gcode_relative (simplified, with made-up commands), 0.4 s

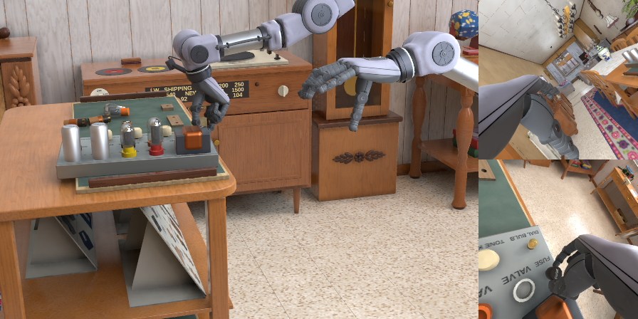R 603 -250 81, 27 21 -94, -85 -41 -34, 12, tips 15 28 124, 22 66 125, 5 45 62, -12 42 56, -28 39 51. L 455 282 250, 59 4 -80, -80 5 -59, 96, tips 15 12 123, 26 -105 124, 5 -106 125, -16 -106 122, -40 -102 103. Base. Camera 902 1503 573, -21 -93 -31, -97 23 -2

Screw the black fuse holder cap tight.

T1 G91 G1 X0.4 Y0.5 Z-0.8 A-0.2 B0.0 C-6.0 S0.0
